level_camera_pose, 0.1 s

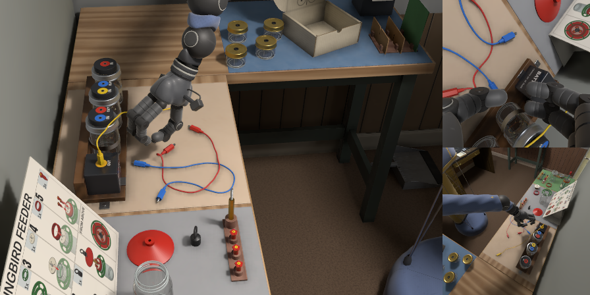R -163 849 984, -46 82 -35, -56 -57 -60, 24, tips 0 -24 159, 15 23 160, -15 23 160. Camera 953, 1 66 75, 100 -1 0
R459712496454582465444443440024t500500500i500500500m500500500

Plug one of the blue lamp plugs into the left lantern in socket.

R459716498472594482460472413025m500500501
